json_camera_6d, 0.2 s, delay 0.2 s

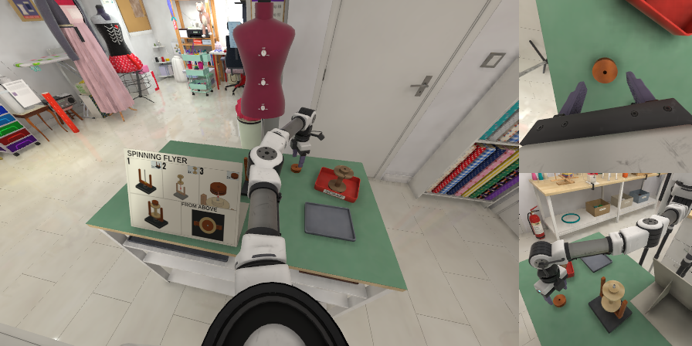R 188 -66 856, 0 73 69, 19 67 -71, 72. Camera 612, 0 -72 -69
{"arm": {"position": [0.188, -0.066, 0.856], "rotation": [0.981, -0.135, 0.141, 0.195, 0.675, -0.712], "gripper": 0.072}}

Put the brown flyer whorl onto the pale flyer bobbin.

{"arm": {"position": [0.188, -0.063, 0.858], "rotation": [0.981, -0.134, 0.141, 0.195, 0.672, -0.714], "gripper": 0.072}}
